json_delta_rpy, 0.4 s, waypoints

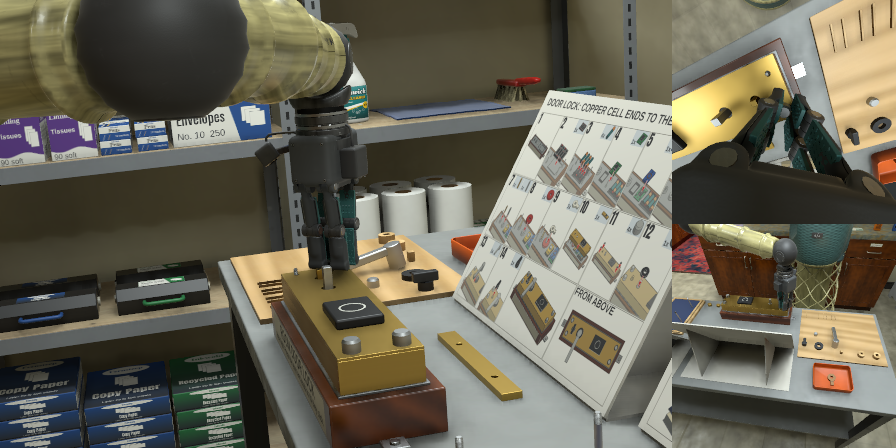R 639 -85 103, 0 0 -100, 57 82 0, 13. Camera 509 -1206 381, 12 97 -21, 99 -14 -8

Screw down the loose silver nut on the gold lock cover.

{"arm": {"position": {"x": 0.2, "y": -0.2, "z": 0.9}, "rotation": {"roll": 0.0, "pitch": 0.0, "yaw": -47.4}, "grip": 0.00}}
